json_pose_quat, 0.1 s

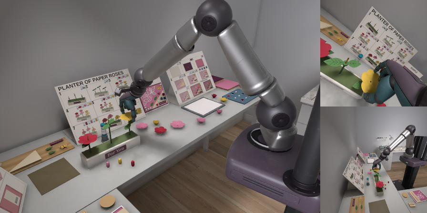R 633 94 157, 1 -2 -100, 98 -19 1, 43, tips 16 7 124, 15 87 125, 7 43 71, -10 40 64, -22 40 58. Base. Camera -45 720 645, 56 -71 -44, -79 -61 -2
{"arm": {"position": [0.633, 0.094, 0.157], "rotation": [0.008, 0.771, 0.637, -0.002], "gripper": 0.043, "thumb": [0.016, 0.007, 0.124], "index": [0.015, 0.087, 0.125], "middle": [0.007, 0.043, 0.071], "ring": [-0.010, 0.040, 0.064], "little": [-0.022, 0.040, 0.058]}, "base": [0.000, 0.000, 0.000]}

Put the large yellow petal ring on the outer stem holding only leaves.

{"arm": {"position": [0.634, 0.094, 0.147], "gripper": 0.040, "thumb": [0.016, 0.009, 0.124], "index": [0.015, 0.084, 0.125], "middle": [0.007, 0.043, 0.072], "little": [-0.021, 0.040, 0.057]}}
